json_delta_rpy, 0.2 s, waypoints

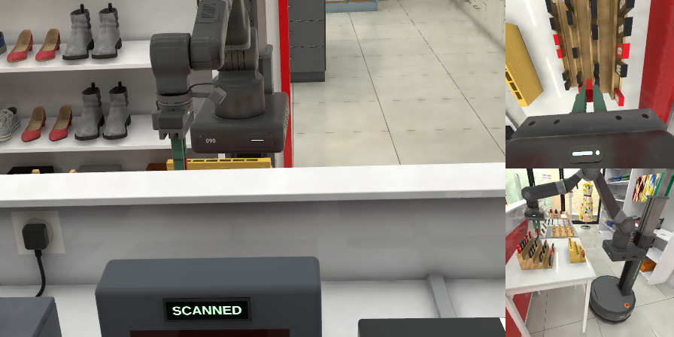R 708 -41 190, 0 0 -100, 100 -2 0, 11. Base. Camera 2020 252 751, -91 -10 -40, -9 99 -5

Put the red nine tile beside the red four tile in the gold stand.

{"arm": {"position": {"x": -54.6, "y": 7.9, "z": 3.3}, "rotation": {"roll": 0.0, "pitch": 0.2, "yaw": -0.5}, "grip": 0.06}, "base": {"forward": 0.1, "left": 0.1, "turn_left": 0.0}}
